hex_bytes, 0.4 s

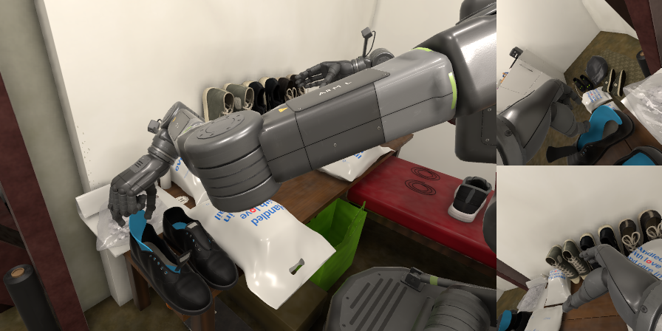R 208 227 969, -78 45 -44, -49 0 87, 96, tips 15 -12 123, 21 106 124, 4 106 125, -13 107 122, -28 104 102. L -221 412 498, -4 98 -18, 77 14 63, 26, tips 15 -16 124, 15 -71 125, 7 -44 74, -10 -40 66, -22 -39 60. Camera 558, 2 49 87, 100 -5 0

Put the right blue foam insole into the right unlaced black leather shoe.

80080080080080080000080080080080080080080080080080080080080080080081A8688CA7467FA786C2A8017B47FF8017FA800800800800800800800800800800
